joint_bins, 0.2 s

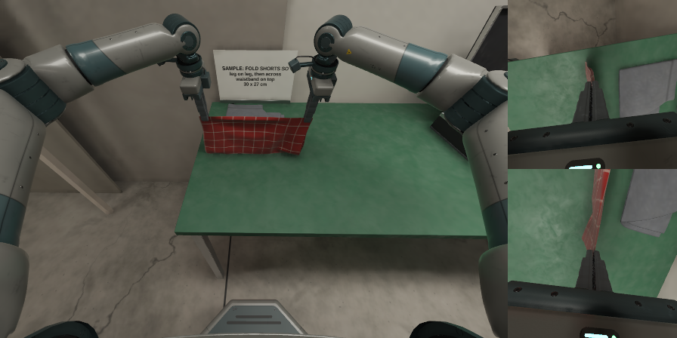R joints 92 32 -82 85 -96 94 -36, 720 -190 193, 15 0 -99, 99 -2 15, 2. L joints 95 30 -87 83 86 -90 -38, 728 175 193, 15 0 -99, 99 -2 15, 2. Torso joints 666. Base. Head 0 49. Camera 136 0 589, 66 0 -75, 0 -100 0

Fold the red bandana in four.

124 137 125 154 116 120 145 0 126 137 123 153 118 137 144 0 127 128 128 128 128 128
